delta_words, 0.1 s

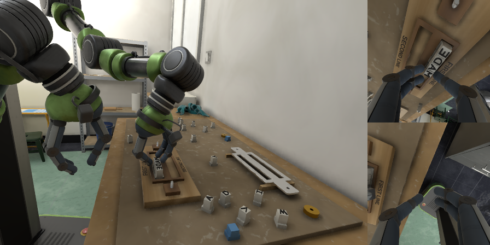R -192 185 332, 0 100 0, -72 0 -70, 21, tips 0 -19 145, 12 18 146, -12 18 146. L -60 223 441, -1 95 30, -78 18 -60, 17, tips 0 17 145, 12 -17 147, -12 -16 146. Base. Camera 1080, 2 27 96, 100 -7 0

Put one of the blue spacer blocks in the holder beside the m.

R open 1t500500500i500500500m500500500 L right 1 up 12 near 1 tipaway 0 open 1t500501500i500499499m500499500 B500500500
